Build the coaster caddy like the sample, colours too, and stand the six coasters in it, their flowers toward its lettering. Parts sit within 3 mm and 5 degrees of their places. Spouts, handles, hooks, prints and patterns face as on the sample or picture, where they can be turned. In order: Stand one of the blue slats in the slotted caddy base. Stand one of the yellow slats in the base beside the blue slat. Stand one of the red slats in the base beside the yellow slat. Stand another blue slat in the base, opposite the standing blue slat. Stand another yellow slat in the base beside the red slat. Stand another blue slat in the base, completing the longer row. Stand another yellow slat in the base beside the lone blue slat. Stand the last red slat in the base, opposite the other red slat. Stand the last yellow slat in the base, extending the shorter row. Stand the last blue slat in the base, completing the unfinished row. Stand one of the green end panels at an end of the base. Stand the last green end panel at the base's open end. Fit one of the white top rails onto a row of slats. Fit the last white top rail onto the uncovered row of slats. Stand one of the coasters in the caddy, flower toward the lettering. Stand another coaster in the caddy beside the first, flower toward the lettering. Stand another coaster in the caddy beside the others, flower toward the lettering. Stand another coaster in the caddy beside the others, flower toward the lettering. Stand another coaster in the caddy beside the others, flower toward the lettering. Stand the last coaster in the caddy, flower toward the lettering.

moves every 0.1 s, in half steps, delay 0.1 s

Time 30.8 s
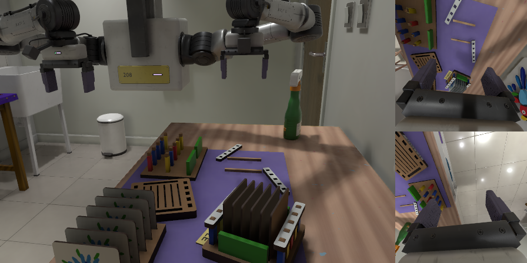C519 R419538448500600500401500516094e353504494 L532534460500600500599500484094e588502517

hold
L505504494500506500500
L510510485500516500500
L519516474500526500500
L524522465500534500500
L526526462500538500500
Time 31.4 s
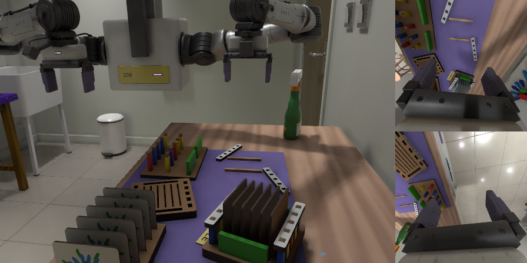C519 R419538448500600500401500516094e353504494 L534537456500600500596500471094e588502516

L526526462500538500500
L527524460500540500500
L527524460498540499500
L527526460498540499500
L529526462500538500500e491500485
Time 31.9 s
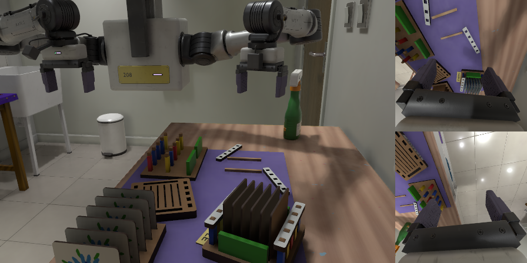C519 R419538448500600500401500516094e353504494 L541543446500600500579500439094e587504513

L527526460500538500500e491500485
L527524460500540500500e490498484
L527524460500540500500
L528526463498540499500
L526526462497540500500
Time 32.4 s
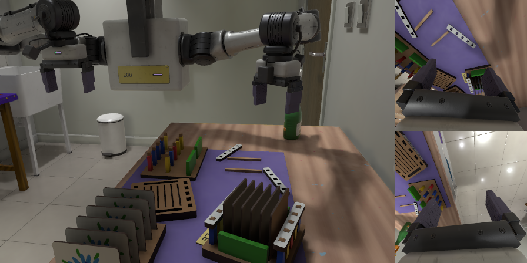C519 R419538448500600500401500516094e353504494 L548550435500600501553501415094e584505509

L527526460500538500500
L527524460500538500500
L527524460498540499500
L526526462498540499500
L527526460500540500500
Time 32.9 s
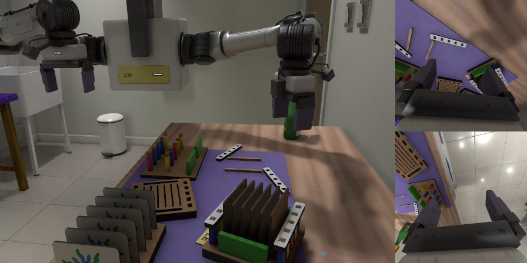C519 R419538448500600500401500516094e353504494 L556558424500600500516500401094e580507502

L527524460500540500500
L527524460500538500500e476502472
L526526462498538499500
L527526460498540499500
L529526462500540500500
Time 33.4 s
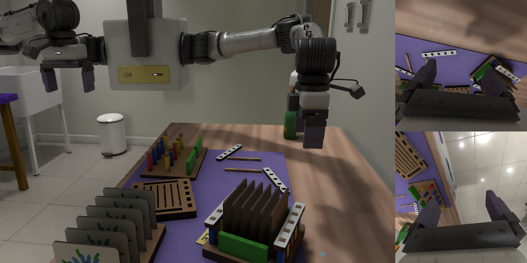C519 R419538448500600500401500516094e353504494 L562564414500600500484500401094e575508495

L526524462499538502500
L522522467498534499500
L519518474498528499500
L511510483500518500500
hold
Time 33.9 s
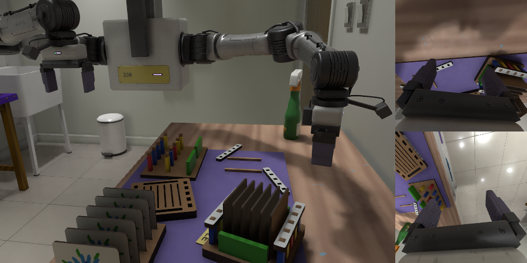C519 R419538448500600500401500516094e353504494 L568569406500600500455500411094e567514487

hold
R500502503 L497498503
R500510518500508500500 L486484514
R501522537500516500500 L470466527
R501534555500524500500 L454448543
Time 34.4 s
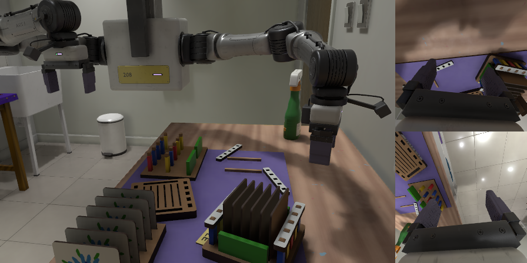C519 R419539450500600500402500520094e352504494 L566567407500600500454500411094e567513488

R502542569500530500500 L444438552e537462543
R502544577500534500500 L439434556e533462545
R503546578501534498500 L436432556
R503546578501534498500 L436432556
R503546578502534501500 L436432556
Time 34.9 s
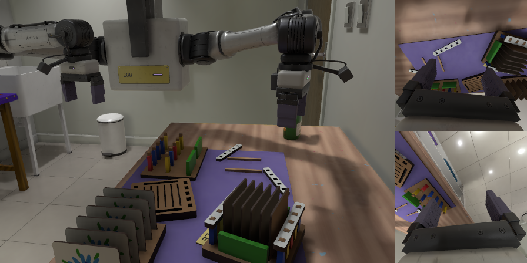C519 R420550469500600500411501546094e344509497 L552551421500600500454500411094e576505498

R502544577502534501500 L436432556
R501542574500532500500e486510507 L437430557
R501534558500526500500 L437430557
R501524540501518498500 L436432556e498468512
R502512520501510498500 L436432556e495466509
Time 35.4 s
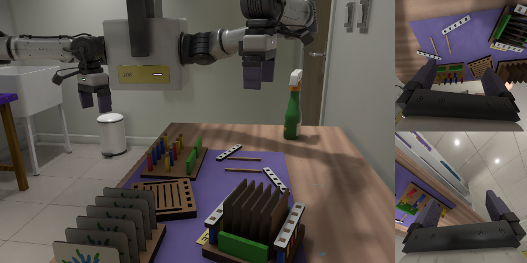C519 R421561487500600500428500569094e340513499 L534532437500600500454500411094e579497504

L436430556e492466506
R500500500 L436432556
L438434553
L447444545
L463460532
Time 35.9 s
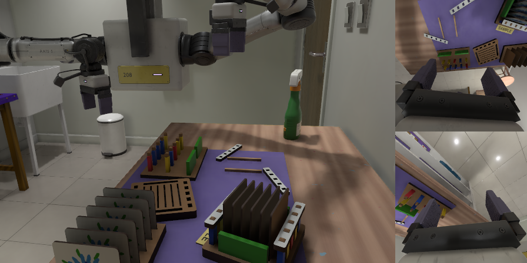C519 R421562488500600500429500570094e340514500 L520516451500600500454500411094e577491505

L482480516
L493494505500500500500
hold
hold
L500500500 B500500501
B502500507
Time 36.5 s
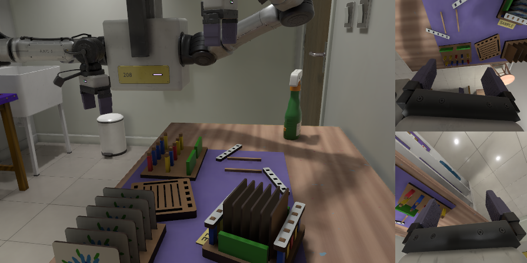C519 R421562488500600500429500570094e340514500 L516512454500600500454500411094e576488505

B504500519
B507500533
B510500547
B513499558
B515498567
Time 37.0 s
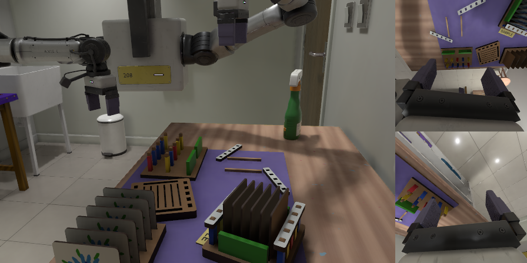C519 R430562482500600500421500562094e350514482 L529512458500600500464500407094e584488518

B517497573
B518497577
B517496577
B516495575
B514494570
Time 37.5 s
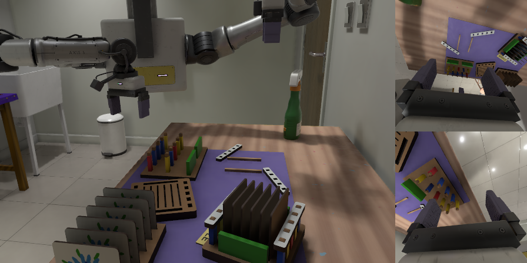C519 R454562471500600500408500539094e378514449 L556512475500600500490500400094e592488548

B513494562
B510495552
B508496540
B505497527
B502499513
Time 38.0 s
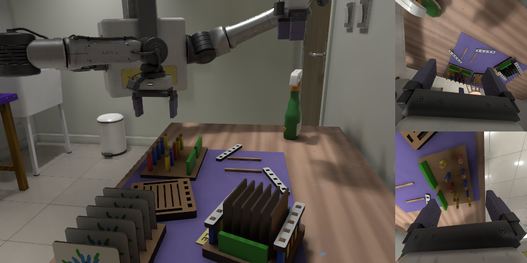C519 R472562468500600500402500520094e398514433 L570512491500600500510500400094e592488568

hold
hold
hold
hold
hold
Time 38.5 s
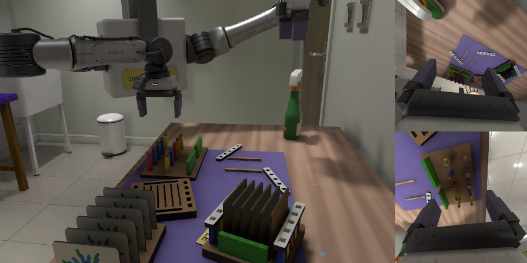C519 R473562468500600500402500519094e399514433 L571512493500600500511500401094e592488568

hold
R508522496500500500460
R516548490500500500460
R524572486500498500460
R528582484500498500500
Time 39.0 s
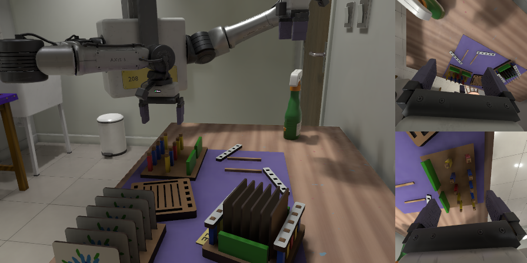C519 R475568467500600500402500518094e400517433 L571512493500600500511500401094e592488568

R526574488500498500460
R519552490500500500460
R509526495500500500460
R503508497500500500460
R500500500500500500467
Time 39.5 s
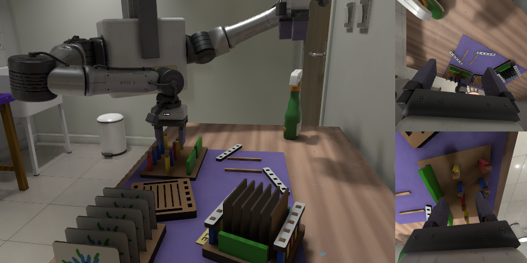C519 R480582464500600500402500517046e405526433 L571512493500600500511500401094e592488568

hold
hold
hold
hold
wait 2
R500518500
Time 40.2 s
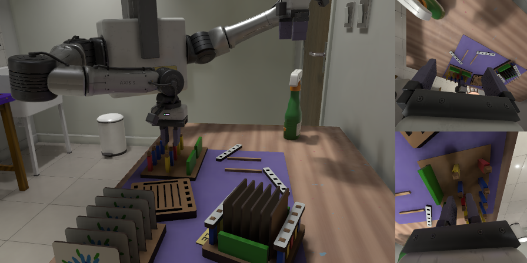C519 R480582464500600500402500518022e405526433 L571512493500600500511500401094e592488568

R500536500
R500542500498500499500
R500536500e502514501
R500522500
hold
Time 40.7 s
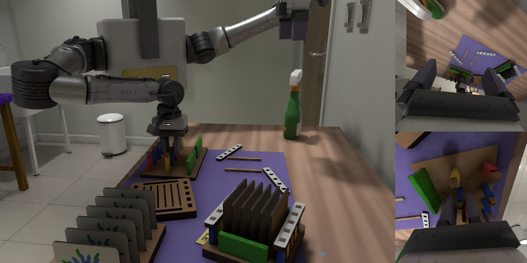C519 R480591464500600500402500518022e405531433 L571512493500600500511500401094e592488568

hold
R500500500500500500478
hold
hold
hold
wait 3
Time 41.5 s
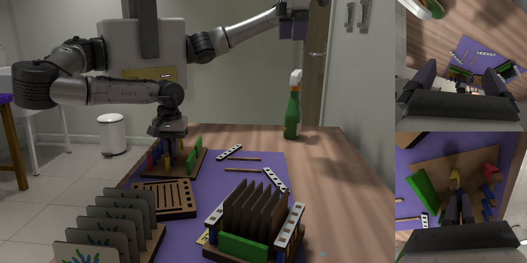C519 R480591464500600500402500518009e405531433 L571512493500600500511500401094e592488568

hold
R500494500
R500474500500498500500
R500448500500496500500
R500420497500494500500
R496406489500490500500
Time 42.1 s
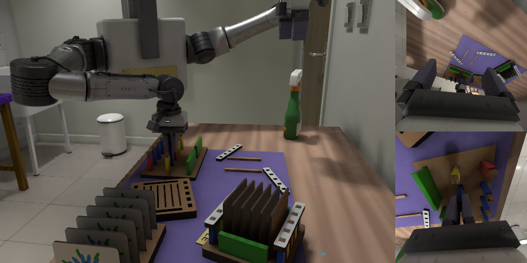C519 R480585464500600500401500516009e405528433 L571512493500600500511500401094e592488568

R489422460500488500500
R482454428502488501500
R477488406502490501500e452490499
R475512399500490500500e453502500
R476524397497488500500e460510501
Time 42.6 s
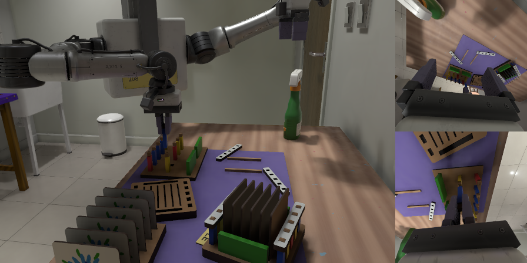C519 R475570449500600501400500506009e394519433 L571512493500600500511500401094e592487569

R473526397499488502500e467512502
R473522397500488500500
R474522396498490499500
R476522397498488499500
R477522398500488500500
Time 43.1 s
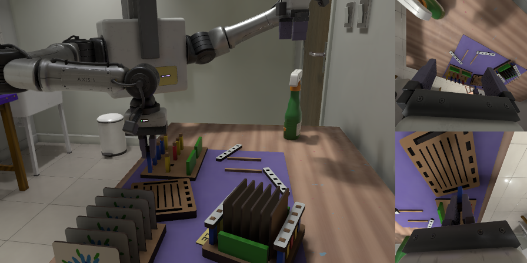C519 R468576422500600500400500495009e387523433 L571512493500600500511500401094e592488568

R476522403499490502500
R480522414497490500500
R487526443
R495530475500496500500e504510501
R499522494e506502499
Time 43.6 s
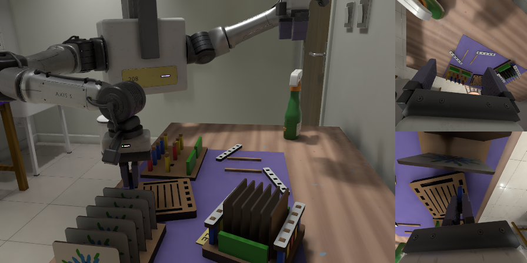C519 R463582402500600500401500487009e388526433 L571512493500600500511500401094e592488568

hold
hold
hold
hold
hold
hold
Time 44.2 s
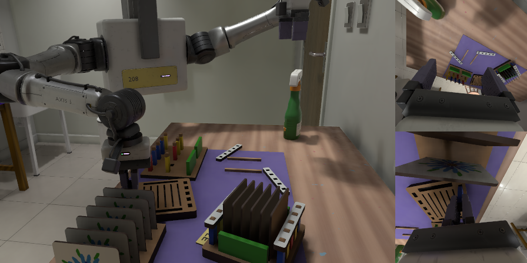C519 R463585401500600500401500487009e389526433 L571512493500600500511500401094e592488568

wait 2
R500508500
R500514500
R501512498500498500500
hold
R500504500
R499508502
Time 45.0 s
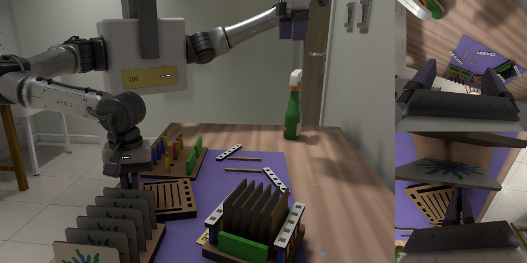C519 R463586401500600500401500486009e389527433 L571512493500600500511500401094e592488568

R500510503
hold
hold
R497524503
R498540506502500501500
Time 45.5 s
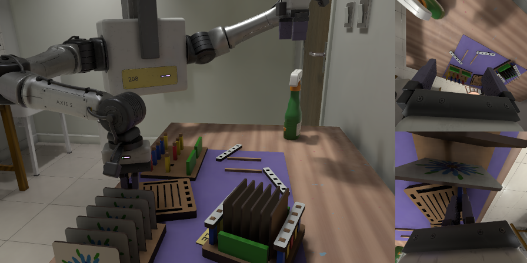C519 R463587401500600500401500486009e389527433 L571512492500600500511500401094e592488568

R496552507
R494560511503500503500
R493556512
R493546512
hold
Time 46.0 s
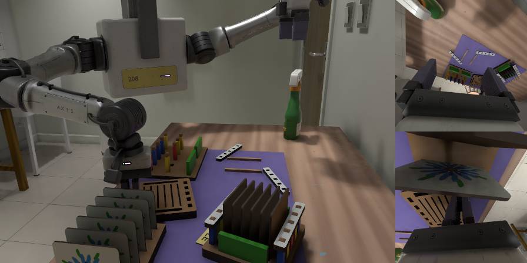C519 R463590401500600500401500486009e389530433 L571512492500600500511500401094e592488568

hold
R496524507502500501500
R500504503500500500512
R500500503
hold
R500500500
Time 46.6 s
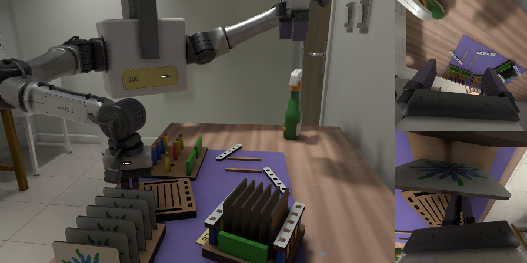C519 R463590401500600500401500486014e389530433 L571512493500600500511500401094e592488568

hold
hold
R500496500
R500474500498502499500
R502450507498504499500
R507438532500510500503e494460498
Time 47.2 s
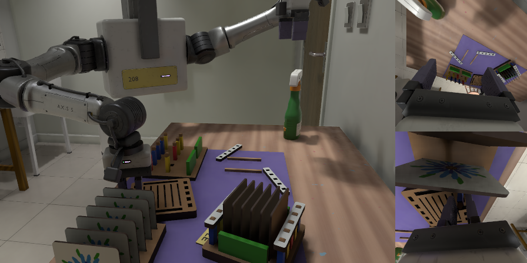C519 R463586401501600500401501487021e388527433 L571512493500600500511500401094e592488568

R516442562502514501500e496462499
R522466586500514500500
R527492600500514500500
R527508605502516501500
R527508605502516501500
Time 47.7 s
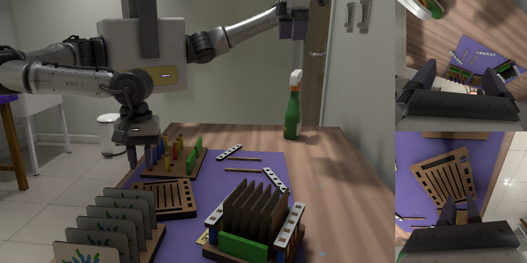C519 R468577417500600499400500497024e388523433 L571512493500600500511500401094e592488568

R527508605500516500500
R528510604500516500500e533504498
R527510600501516498500e540500499
R523510589501514498500
R515514564502510501500
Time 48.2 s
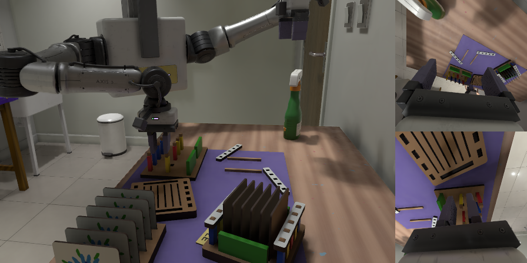C519 R475579445500600499401500512024e395524433 L571512493500600500511500401094e592488569

R511518537502506501500
R506514515
R502506504
hold
hold
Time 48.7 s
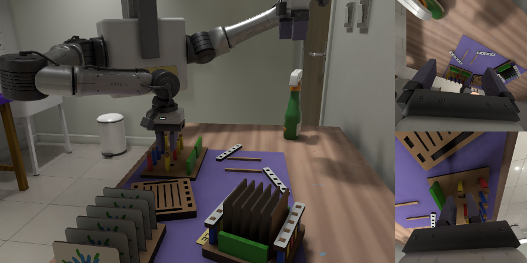C519 R478582454500600500401500517024e400526433 L571512493500600500511500401094e592488568

hold
R498518499
R498536499
R500542500
R502536501
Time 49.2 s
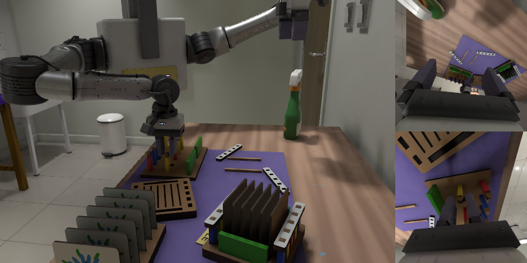C519 R478587454500600500401500517024e400528433 L571512493500600500511500401094e592488568

R500522500
hold
hold
R500500500500502500476
hold
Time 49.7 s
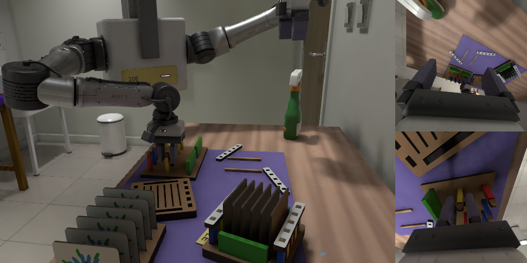C519 R478591454500600500402500518024e400531433 L571512493500600500511500401094e592488568

hold
hold
hold
hold
hold
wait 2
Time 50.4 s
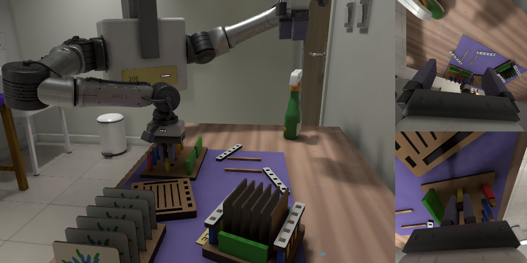C519 R478591454500600500402500518009e400531433 L571512493500600500511500401094e592488568

hold
R500496497
R498476493500496500500
R494458479500494500500
R482464443498490499500
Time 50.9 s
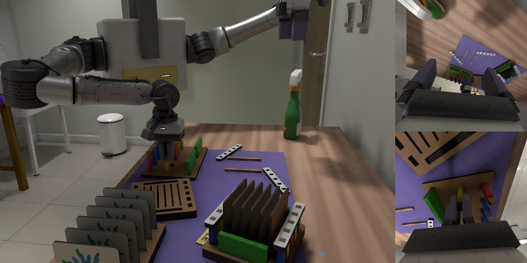C519 R477587452500600500401500516009e399529433 L571512493500600500511500401094e592488568

R472480412498484499500
R466490397500482500500e450484500
R466490394500480500500e457484501
R466490394500480500500e466488503
R466492397499480502500
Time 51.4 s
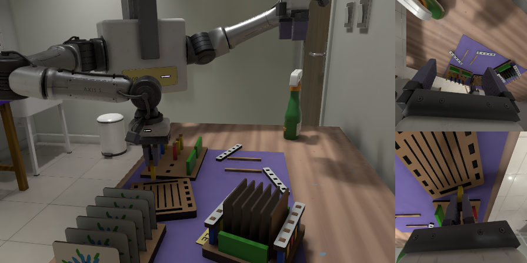C519 R470583430501600500400501501009e389525433 L571512493500600500511500401094e592488568

R468492401497482500500
R472500412500484500500
R480508439500488500500
R490520468497492500500
R498520490497496500500
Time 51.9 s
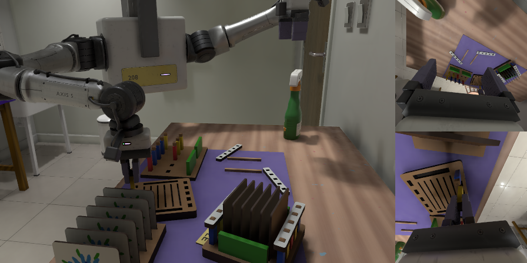C519 R462583408500600500401500487009e385525434 L571512493500600500511500401094e592487569

hold
hold
hold
hold
hold
hold
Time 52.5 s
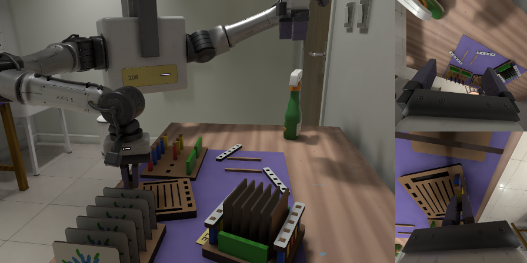C519 R462585408500600499401500486009e385526434 L571512493500600500511500401094e592487569

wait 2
R500506500
R502512501503500500500
R501512498
hold
R498506499
R499512502
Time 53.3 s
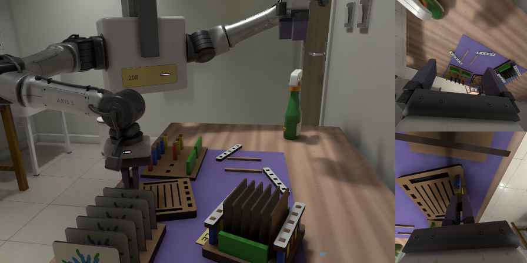C519 R462586408500600501401500486009e386527434 L571512493500600500511500401094e592487569

hold
R497510503
hold
hold
R497522503
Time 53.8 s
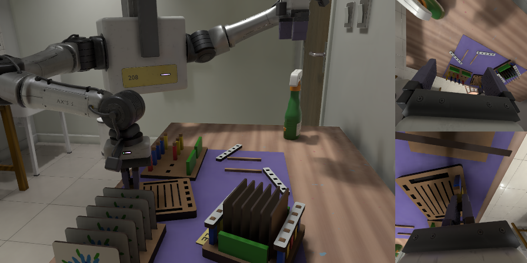C519 R462587408501600500401501486009e385528434 L571512492500600500511500401094e592487569

R496536505502500501500
R495548506503500503500
R492556509505500504500
R491550511
hold
